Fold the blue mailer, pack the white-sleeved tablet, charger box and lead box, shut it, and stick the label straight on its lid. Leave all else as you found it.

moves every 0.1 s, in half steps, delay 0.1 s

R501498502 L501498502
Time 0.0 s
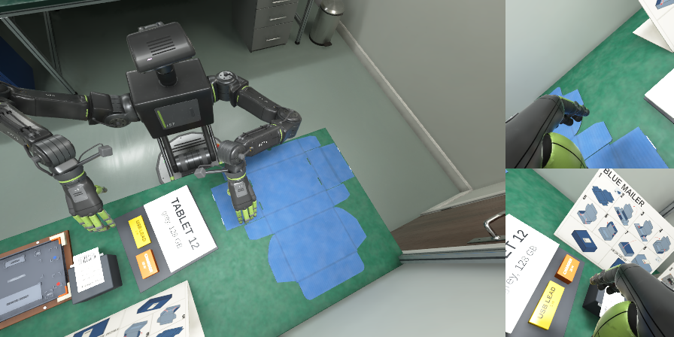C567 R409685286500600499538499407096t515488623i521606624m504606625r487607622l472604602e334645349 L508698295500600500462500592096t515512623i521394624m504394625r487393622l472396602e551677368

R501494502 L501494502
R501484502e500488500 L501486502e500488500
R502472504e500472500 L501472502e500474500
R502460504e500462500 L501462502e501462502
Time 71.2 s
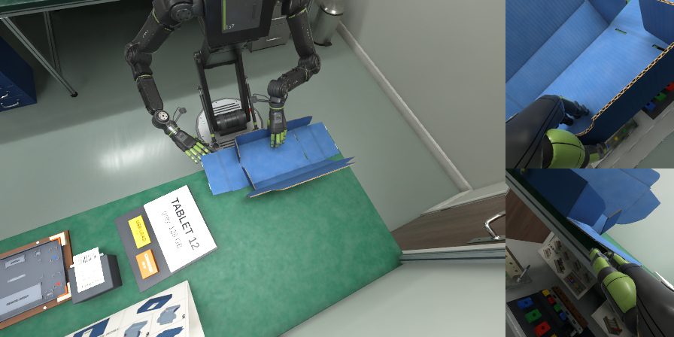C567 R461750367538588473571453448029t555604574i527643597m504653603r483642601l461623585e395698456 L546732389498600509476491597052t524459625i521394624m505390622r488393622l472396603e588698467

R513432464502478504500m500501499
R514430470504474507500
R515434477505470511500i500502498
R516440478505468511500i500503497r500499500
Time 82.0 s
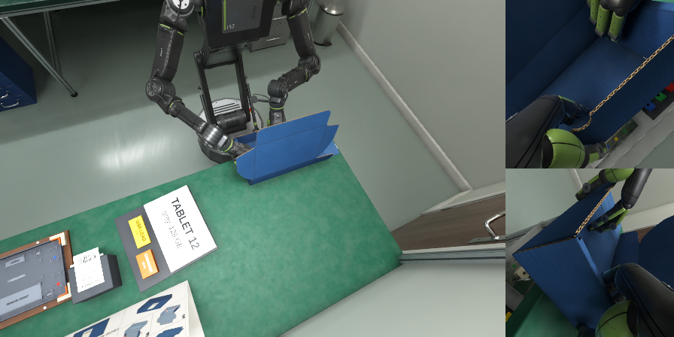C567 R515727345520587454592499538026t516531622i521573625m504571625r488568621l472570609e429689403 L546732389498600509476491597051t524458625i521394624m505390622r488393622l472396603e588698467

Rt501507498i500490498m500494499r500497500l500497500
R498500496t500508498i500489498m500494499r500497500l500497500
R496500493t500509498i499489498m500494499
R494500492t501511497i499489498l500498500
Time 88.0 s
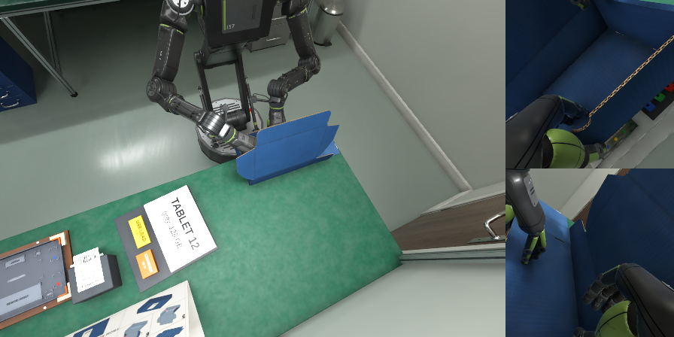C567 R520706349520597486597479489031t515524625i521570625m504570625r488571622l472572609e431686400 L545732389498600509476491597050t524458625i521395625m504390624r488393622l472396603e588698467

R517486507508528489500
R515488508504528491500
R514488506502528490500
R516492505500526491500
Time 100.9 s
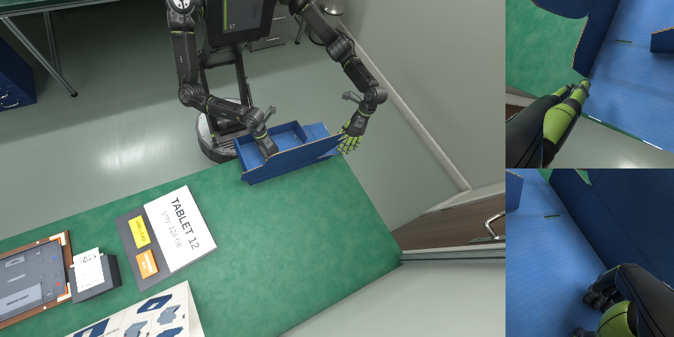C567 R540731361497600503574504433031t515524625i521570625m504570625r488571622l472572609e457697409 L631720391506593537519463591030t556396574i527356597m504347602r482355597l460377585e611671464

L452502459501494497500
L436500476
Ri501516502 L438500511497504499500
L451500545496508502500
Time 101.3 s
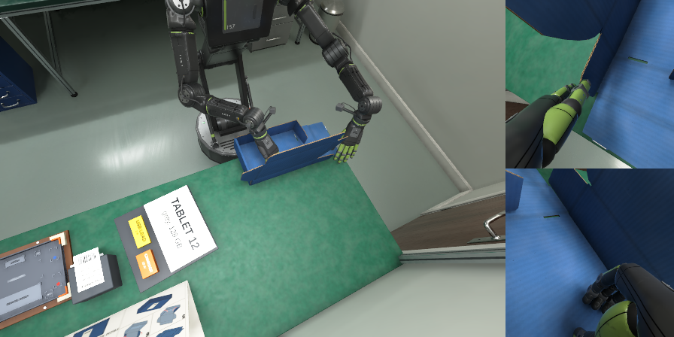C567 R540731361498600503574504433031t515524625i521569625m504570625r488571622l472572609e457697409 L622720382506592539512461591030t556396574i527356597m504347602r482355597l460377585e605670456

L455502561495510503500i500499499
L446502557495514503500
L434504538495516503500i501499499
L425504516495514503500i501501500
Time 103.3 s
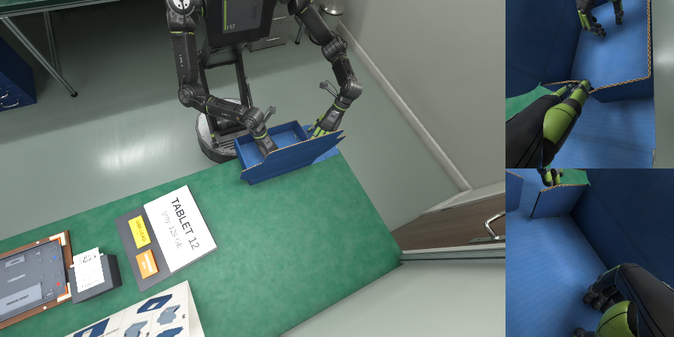C567 R540731361498600503574504433031t515524625i521570625m503570625r488571622l472572609e457698409 L604719395510598516551481584030t556396574i526356597m504346602r483354596l460377585e612681478

L535516570481502512500m500501500
L518530571478492514500
L506538573477488516500
L501540576475486517500
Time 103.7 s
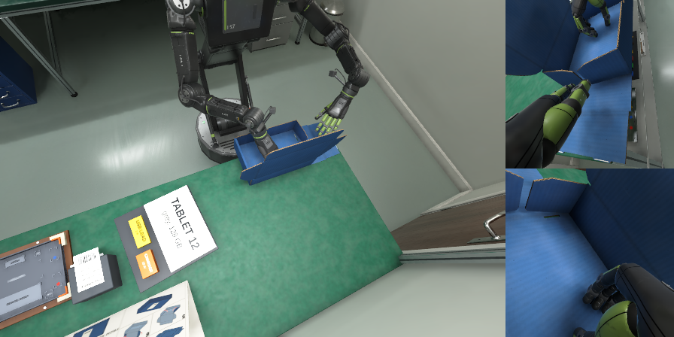C567 R540731361497600503574504433031t515524625i521570625m504570625r488571622l472572609e457698409 L612722410503600501553497585030t556396574i526356597m504347602r482355597l460377585e617682501

Ri501516502 L500542574474484515500
L499544572474484515500
Rm501500501 L492548569476482514500
Ri501516502 L483556565477480512500
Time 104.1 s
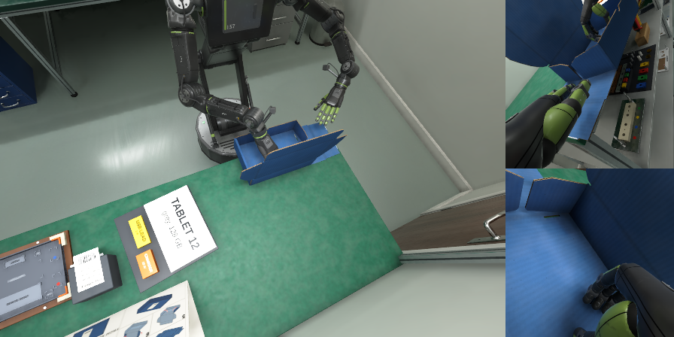C567 R540731361497600503574504433032t515524625i521570625m504571625r488571622l472572609e457698409 L612731426492598480543521588030t556396574i526356597m504347602r482355597l460377585e614680528

L475562557478478509500
L473564549479478508500
L476566532485480505500
Rm500499500 L480564514488482504500
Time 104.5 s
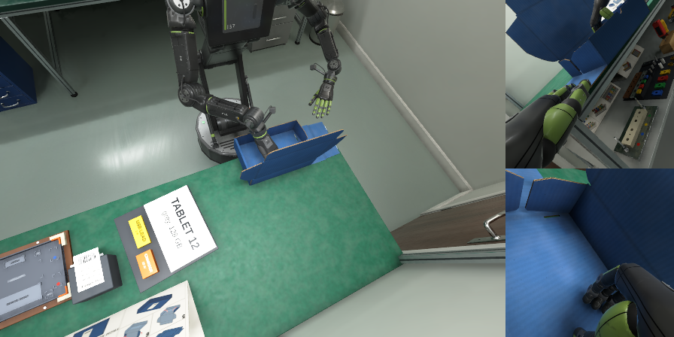C567 R540731361497600503574504433032t515524625i521571626m504571626r488571622l472572609e457698409 L607743439489591461526540588030t556396574i526356597m504347602r482355597l460377585e597689545

Ri501515501 L489558496493484504500
L495548482496488502500
Ri501514501 L503528467
L512510458500498500500
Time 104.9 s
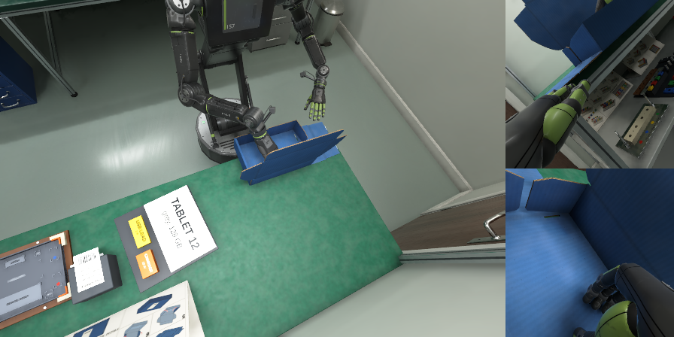C567 R540731361498600503574504433032t515524625i521571626m504570626r488571622l472572609e457698409 L605756439492588454515547587030t556396574i526356597m504347602r482355597l460377585e583700544

L518500455
L517490458
L512466467502502499500e538482487
Rm499500500 L513444473502506499500m500501501e550468497
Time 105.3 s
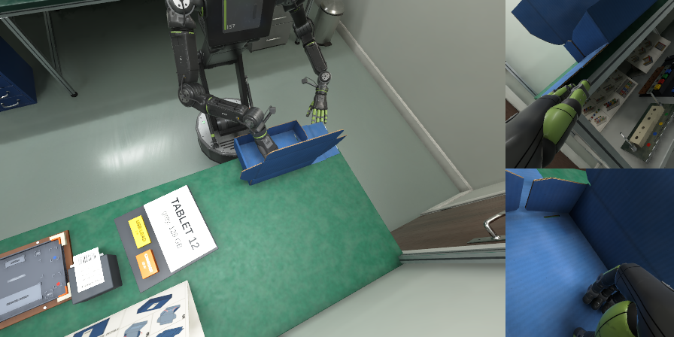C567 R540731361497600503574504433031t515524625i521570625m504570625r488571622l472572609e457698409 L608756431493588453514547587030t556396574i526356597m504347602r482355597l460377585e586702537

L514434470502514499500e555466485
L516434465504520500500m500500501
L512430467508526498500i500501500m500499499
L506432472510528497500i501500500
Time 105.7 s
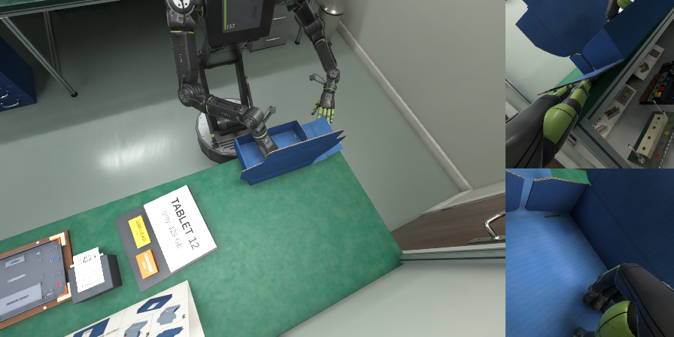C567 R540731361497600503574504433032t515524625i521571625m503570625r488571622l472572609e457697409 L611743425489589456522545586029t556396574i526357598m505348603r482355597l460377585e599695533

L501438475510530497500i501499498
Ri502514502 L499444476509530495500i501496496
Rm501501500 L495448473511528495500i500497496
L488450472512524494500i501496495
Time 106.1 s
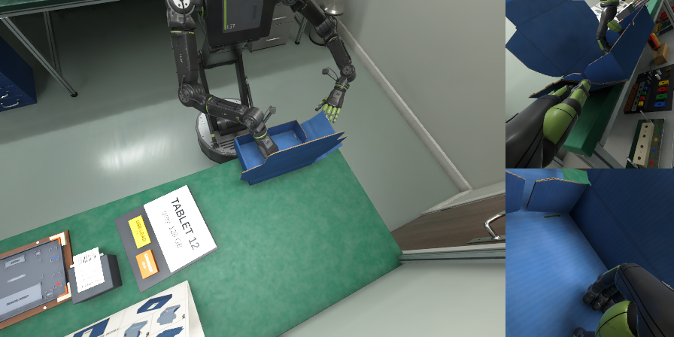C567 R540731361497600503574504433031t515524625i521570625m503569625r488571622l472572609e457697409 L612730420483593466543538582028t556396574i527359600m505347602r482355597l460377585e610687524

L476448470512518494500
Ri501514502 L464448469513514491500i501496496
L462452465512514492500
L465460462510516493500i500498497
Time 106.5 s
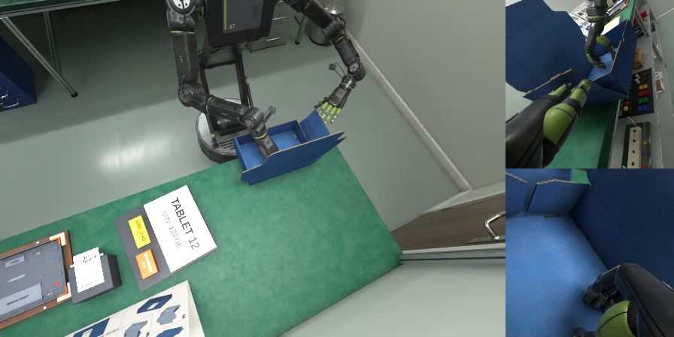C567 R540731361498600503574504433031t515524625i521570625m504570625r488571622l472572609e457697409 L607719414485597479557526578030t556396574i527356597m505347602r482355597l460377585e616682514

L466468459508520494500i500499498
L467474461507520492500
L458480465509514491500
L451488469511506490500i500500501m500500501
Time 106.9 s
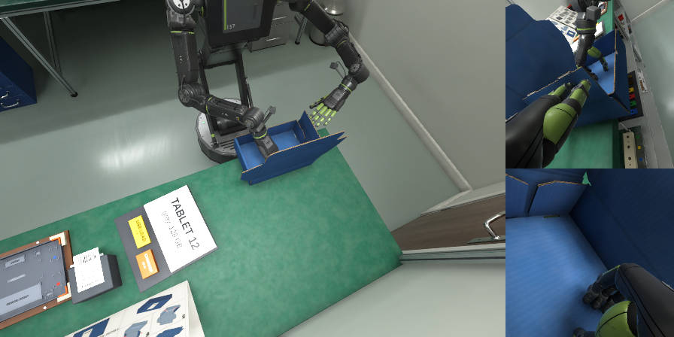C567 R540731361498600503574504433031t515524625i521570625m504570625r488571622l472572609e457697409 L600711407488598487569517571030t556396574i527355595m504347602r482355597l460377585e617681500

L446500474511502490500i500502502
L448514477512502487500m500498498
Ri501515502 L454530481512502487500m501498498
L466536486512500489500m501498498
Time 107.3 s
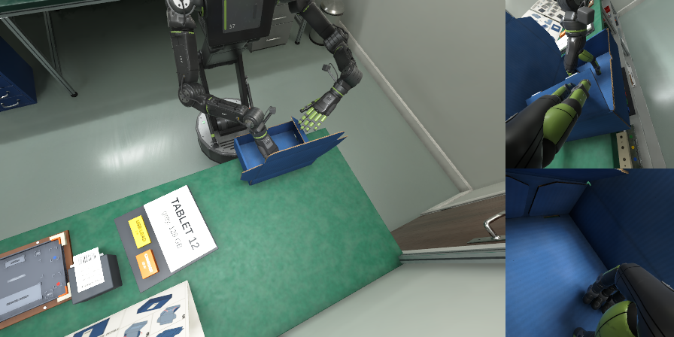C567 R540731361498600503574504433031t515524625i521570625m504570625r488571622l472572609e457697409 L589711401496600496572506570029t556396574i527357596m503348604r482355597l460377585e615682489

L495520496504502495500m502498498
L527498504496506505500i500500501m502498497
L546482510491508509500m502499499
L554476513488508511500m501500500
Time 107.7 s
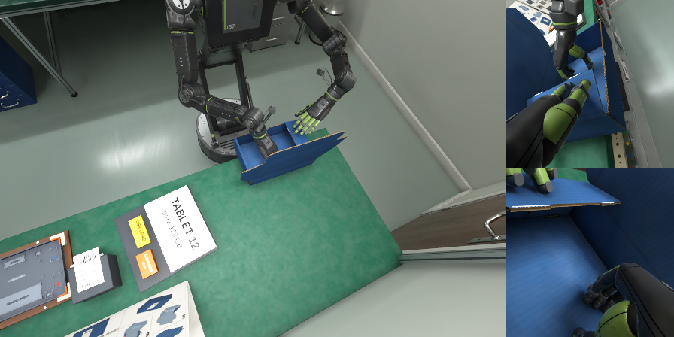C567 R540731361498600503574504433031t515524625i521570625m504570625r488571622l472572609e457697409 L588715400498600498573502568031t556396574i527356596m504344599r482355597l460377585e614683487

L556476512484508513500m501501501
L556476509481508512500
L555480506477508512500m500502502
L555484503472508512500m500501500
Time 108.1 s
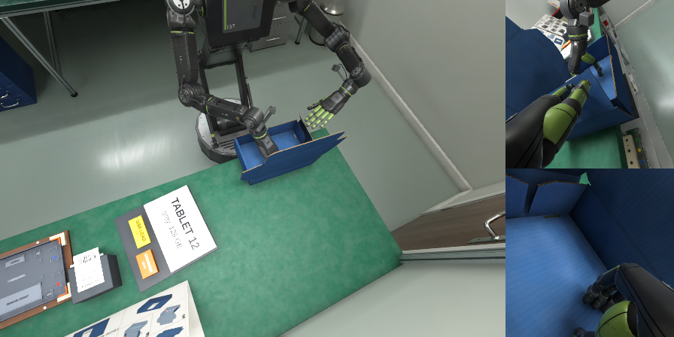C567 R540731361498600503574504433031t515524625i521570625m504570625r488571622l472572609e457697409 L600709403489598486576517562030t556396574i527357597m505346602r482355597l460377585e617681493

L555488501473506509500m500499498
L559492501472506507500m499497496
L576498504470508506500
L584502507471508506500
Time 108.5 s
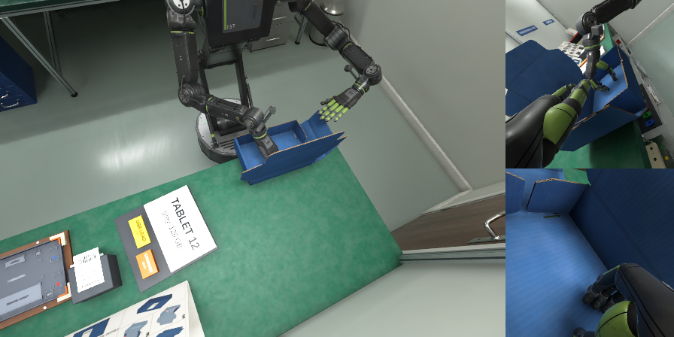C567 R540731361498600503574504433031t515524625i521570625m504570625r488571622l472572609e457697409 L612706403480592466577536552028t556396574i527357597m505350606r482355597l460377585e616682497

L553502502481506503500
hold
hold
Ri501516502 L498498496
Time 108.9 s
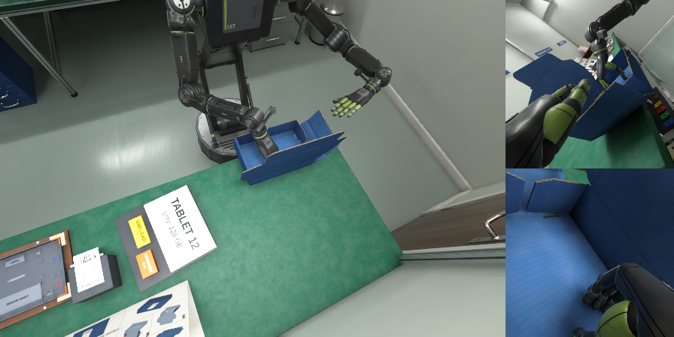C567 R541731361498600503574504433031t515524625i521569625m504570625r488571622l472572609e457697409 L624706404476585454578545543028t556396574i527357597m504349606r482355597l460377585e616682494

hold
hold
Lt511509505i499505506m500498498r500501501
L499500498t523534522i497513513m500511509r501507507l501501502
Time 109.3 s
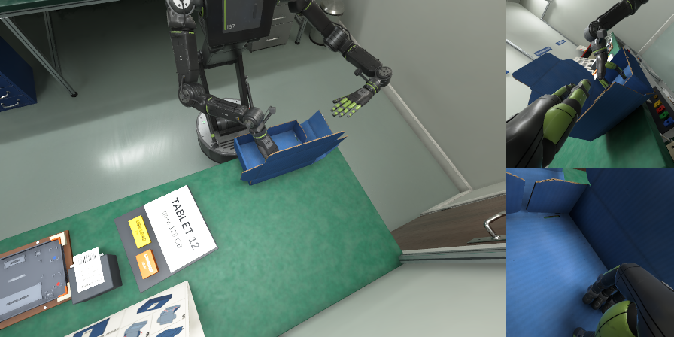C567 R540731361498600503574504433031t515524625i521570626m504570625r488571622l472572609e457697409 L624706404476586454578545543028t556396574i527357597m504349606r482355597l460377585e616682494

Lt513564539i495528522m500525516r503517515l503503504
Lt478586545i496529519m500538517r504522517l507509510
Ri501516501 Lt443581531m500528510r503523514l510516514
Lt449555512m500516505r502516508
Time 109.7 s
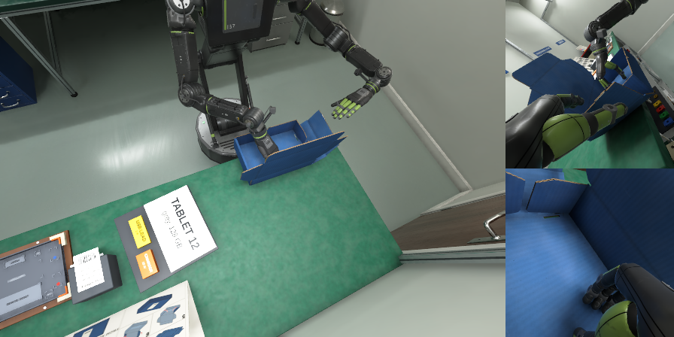C567 R540731361498600503574504433031t515524625i521570626m504570625r488571622l472572609e457697409 L624706404476586454578545543062t571455612i522382618m504374621r485370611l464381590e616682494

Lt467529499i499505503m500509502r501514506
Lt488513497r501510503l502504503
Lt493505498i500504502
Lt496499500i500504501m500502499r500504501l501502501
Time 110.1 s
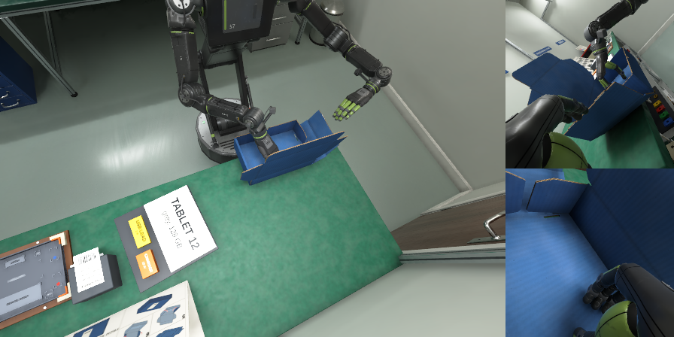C567 R540731361498600503574504433031t515524625i521570625m504570625r488571622l472572609e457697409 L624706404476586454578545543096t519510624i521392623m504393626r487390621l471395601e616682494

Rm499500501 L495520482497500504500t498486501i500517502m500512500r500513500l501509505
L489552456494500510500t500484501
Ri501515502 L466554446496502509500t500488500i500512500m500512500r500511500
L436528449499504503500t500496500i500503500m500505500r500505500l500504502
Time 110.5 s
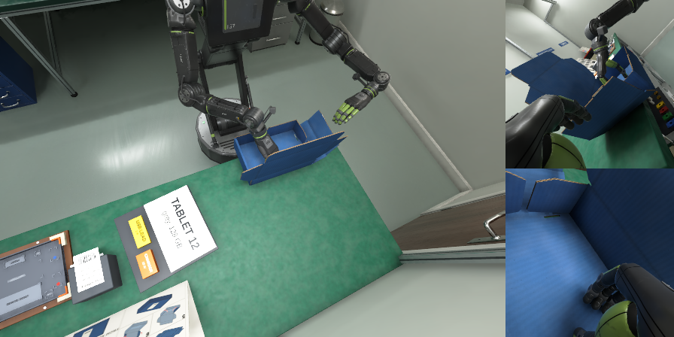C567 R540731361497600503574504433032t515524625i521570625m504570625r488571622l472572609e457697409 L623711400473584452577549542080t515500625i521407626m504403626r487403621l472402606e614684489

L417502455500506500500i500501500m500505500r500505500l500504502e485516488
L411484458501508497500r500503500l500504502
L418478463501510497500t500499500m500503500
L429480466501512497500
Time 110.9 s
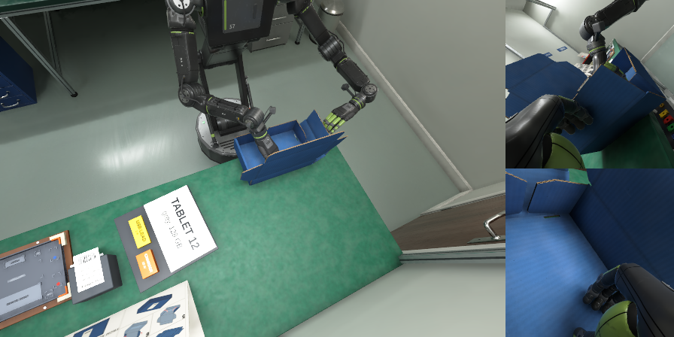C567 R540731361497600503574504433031t515524625i521570625m504570625r488571622l472572609e457697409 L606714389470583454578549538071t515496625i521411626m504410626r488410621l472407608e610687484

Ri502516502 L438482466501512497500
L443484466502512495500
L447490471503514492500
L450492472504514491500i500498500
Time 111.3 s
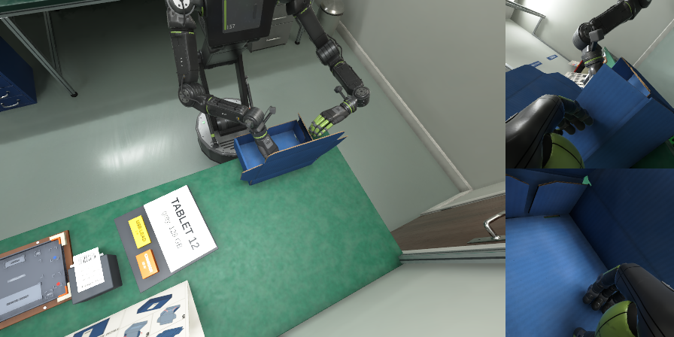C567 R540731361497600503574504433031t515524625i521570625m504569625r488571622l472572609e457697409 L592710382469585457583547531068t515495625i521412626m504411626r488410622l473410609e607688477

L454504476505510488500
Rm500501500 L461522481505504488500m500499500
L469534487505500488500i501497499
L479534490504498489500
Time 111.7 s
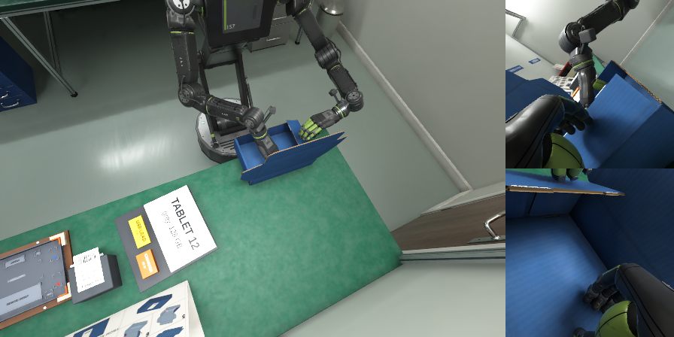C567 R540731361498600503574504433031t515524625i521570625m504569625r488571622l472572609e457697409 L582711378472589463588539526069t515495625i521412626m504411626r487410622l473410609e604687470

Ri501516502m500502501 L487534496502496486500
L491534500499494480500
L496526502498494483500
L500512500498498492500
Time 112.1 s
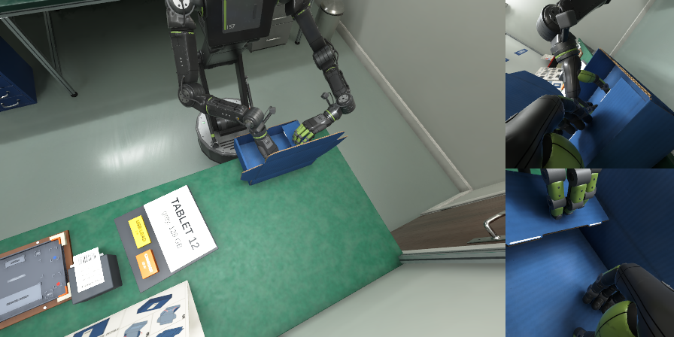C567 R540731361498600503574504433031t515524625i521570626m504570625r488571622l472572609e457697409 L579719377484592463591528529070t515495625i521409625m504410625r487410622l473410609e603689471

Rm501501500 Li500501501
L501502497i500502501
hold
Lt500498500i500503500m500502500r500503500l500501500
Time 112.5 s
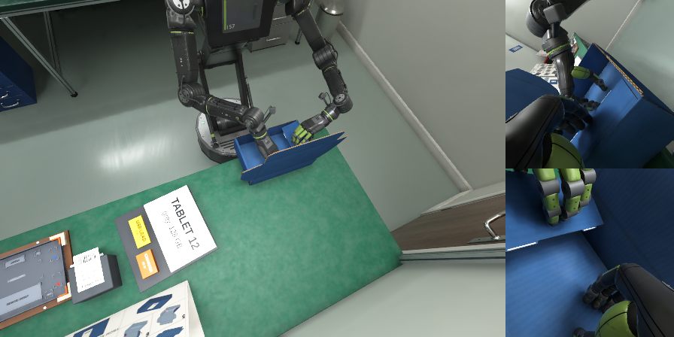C567 R540731361498600503574504433032t515524625i521570626m504571625r488571622l472572609e457697409 L579720377487592462592525530070t515495625i521409625m504410625r487410622l473410609e603689472

L502508499501498493500t500496500i500505500m500505500r500505500l500504500
Ri500515502m499500500 L504518503499494485500t500496500i500505500r500505500l500504500
L507524505496494479500t500496500i500501500m500505500r500505500l499501499
L510524506496494479500t500496500m500505500r500505500l499498499
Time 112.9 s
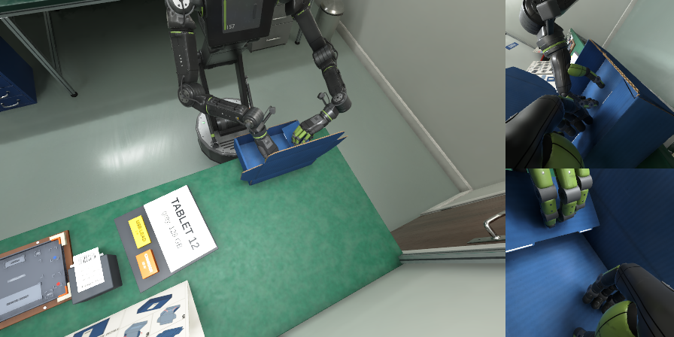C567 R540731361498600503574504433032t515524625i521570626m505571625r488571622l472572609e457697409 L580722377493592462593520532064t515492625i521411625m504414626r488414622l474416611e603690473

Ri501515501m500499500 L513522503497494481500t500496500m500501500r500505500l499497498
L516520496495494482500t500496500r500505500l499492498
L518516491495494485500t500496500r500505500
L518514486495494487500t500496500r500505500
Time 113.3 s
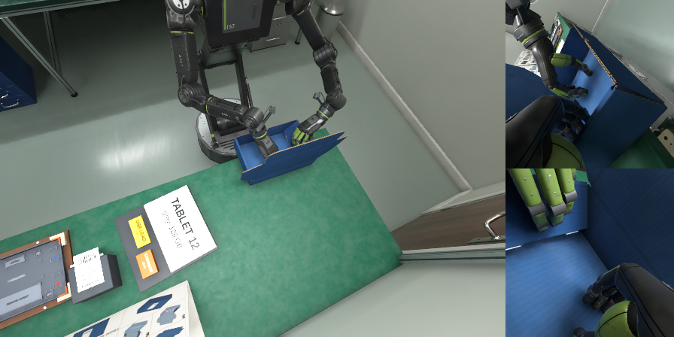C567 R540731361498600503574504433032t515524625i521570626m504570625r488571622l472572609e457697409 L582726378507591459593508535060t515488625i521410625m504415626r488420622l473417611e604690477

L517512485494494488500t500496500m500501500r500505500
L518512482494496488500t500496500i500501500r500499500
L513510486495496491500r500499500
Lt499497500
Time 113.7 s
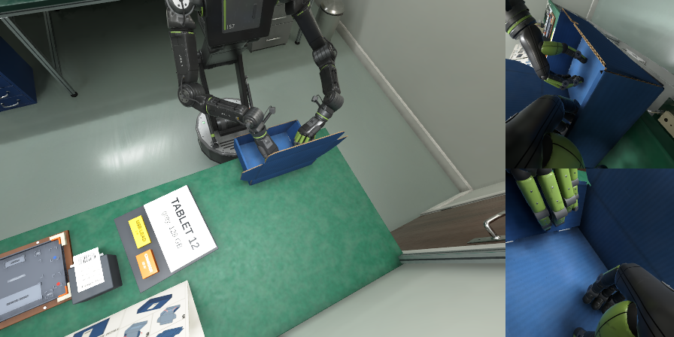C567 R540731361498600503574504433032t515524625i521570626m504570625r488571622l472572609e457697409 L586728375517587455593501538055t516483625i521411625m504415626r488422622l472410609e604691477

L505502497t499497500
hold
Ri501514501 Lt500497500m500501500
Lt500497500
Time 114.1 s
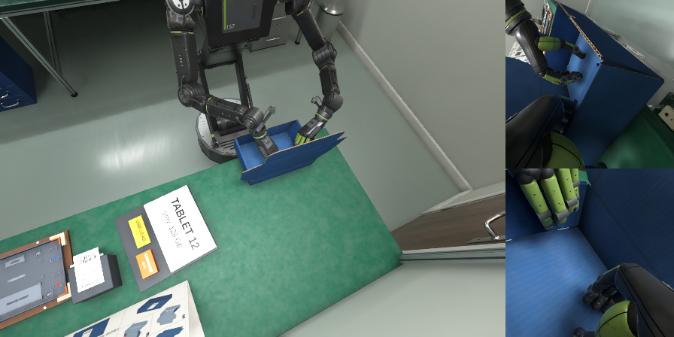C567 R540731361498600503574504433031t515524625i521570625m504570625r488571622l472572609e457697409 L586728375519587454592500539052t515479625i521410625m504414625r488420622l472410609e603691477

hold
Lt500497500r500501500
Rm500501500 Lt500497500m499500500
hold
Lt500497500
Ri500513502 Lt500497500r500501500
Lt500497500
Rm500501501 Lt500497500
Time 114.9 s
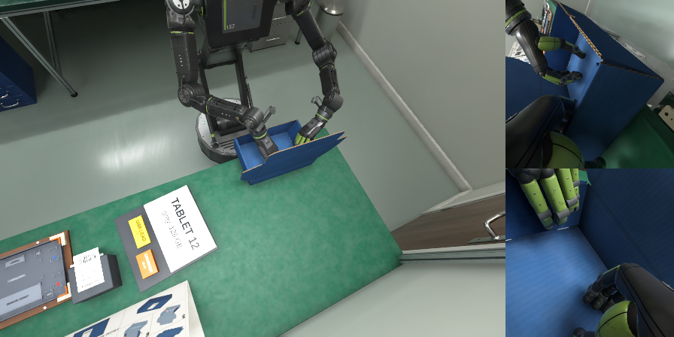C567 R540731361498600503574504433032t515524625i521570625m504570625r488571622l472572609e457697409 L587728374519587454592500539046t515473625i521410625m504414625r488420622l472410609e604691477

Lt500497500r500501500
Lt500497500
Lt500497500
Ri501513502 Lr500501500
Lt500498500
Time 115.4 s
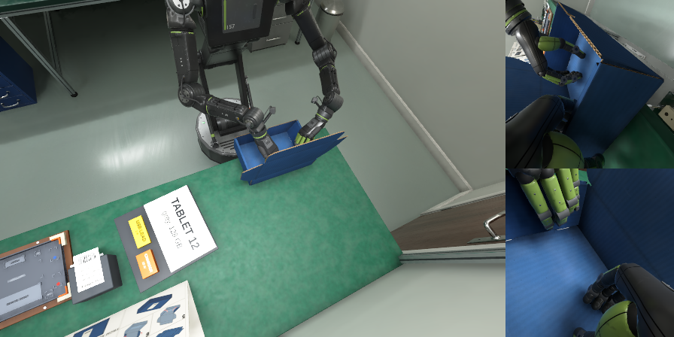C567 R540731361498600503574504433031t515524625i521570625m504570625r488571622l472572609e457697409 L587728374519587454592500539042t515469625i521410625m504414625r488420622l472410609e604691477

hold
Lt500501500i500503501r500499500
Lt501490496i499509501m501504500
Lt502476489i499518500m501509499r500501500l500501500
Lt504464480i499525497m501513497r500503500l500502501
Lt504473485m500510498
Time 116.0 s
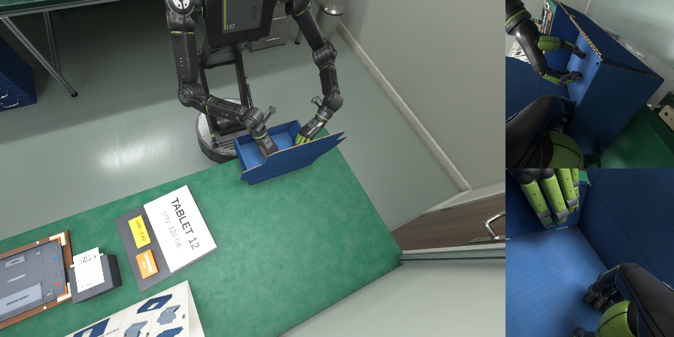C567 R540731361498600503574504433031t515524625i521570625m504570625r488571622l472572609e457697409 L587729374519587454592500539027t516458621i521415626m504417625r487419622l472410609e603691477

Lt504475486i500521496m500509498r500506499l500502501
Lm500509498r500506499l500501500
Rm500502501 Lt504474485i500522496m500510498r500506499
Li499522496m500510498r500504500l500499500
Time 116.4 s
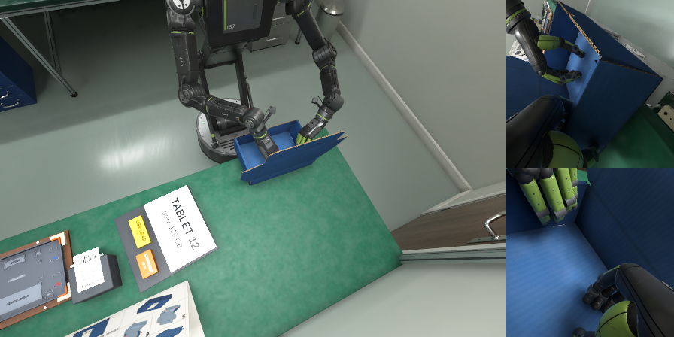C567 R540731361498600503574504433031t515524625i521570625m504569625r488571622l472572609e457697409 L587729375519587454592500539019t516454620i521419625m504421624r487424621l472413610e604691477

L497498495
Lt503473484m500509498
Lt503473484
Rm500503501 Lt503473484m500508498r500503500
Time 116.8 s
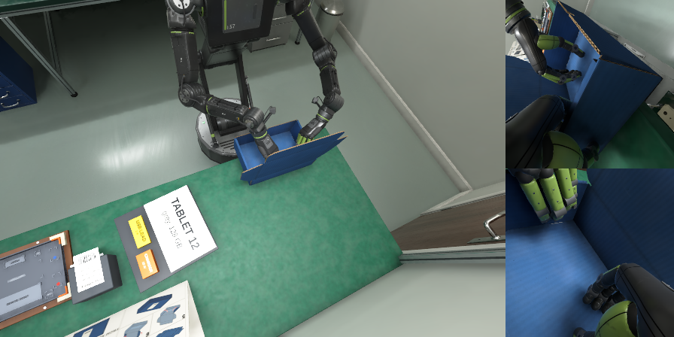C567 R540731361497600503574504433031t515524625i521570625m504569625r488571622l472572609e457697409 L588729374519587454592500539014t517453620i521424625m504424624r487426621l472413610e604691476

L495498494500500500500t503473485r500504499
Ri501514503 L493498495i500517496m500507499r501505499
L493496495t503474485m500507499
L493494495t503474484m500507498r500505499
